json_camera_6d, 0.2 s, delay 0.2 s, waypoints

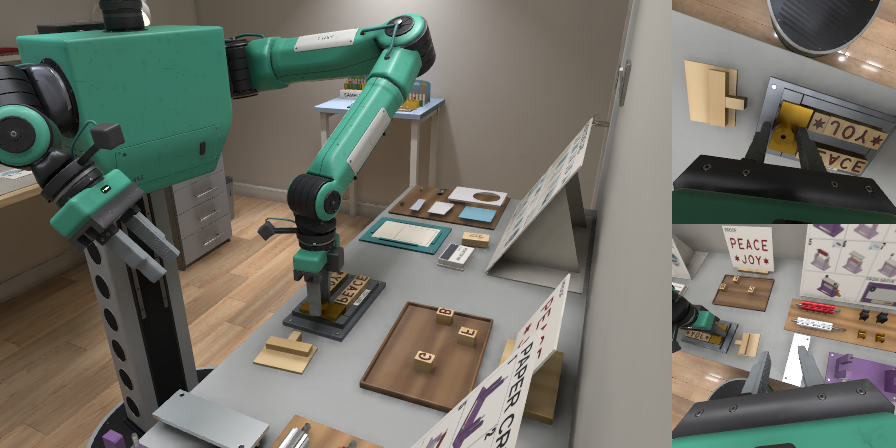R -220 47 640, 67 70 27, -7 41 -91, 38. L -29 145 945, 3 91 41, 34 -39 85, 36. Base. Camera 562, -3 -91 -41
{"right": {"position": [-0.220, 0.047, 0.640], "rotation": [0.743, -0.585, -0.325, -0.070, 0.414, -0.907], "gripper": 0.038}, "left": {"position": [-0.029, 0.145, 0.945], "rotation": [-0.940, -0.110, 0.324, 0.340, -0.394, 0.854], "gripper": 0.036}, "base": [0.000, 0.000, 0.000]}

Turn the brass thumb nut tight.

{"right": {"position": [-0.220, 0.047, 0.640], "rotation": [0.742, -0.586, -0.325, -0.070, 0.415, -0.907], "gripper": 0.038}, "left": {"position": [-0.029, 0.144, 0.945], "rotation": [-0.856, 0.232, -0.463, -0.517, -0.334, 0.788], "gripper": 0.036}, "base": [0.000, 0.001, 0.000]}
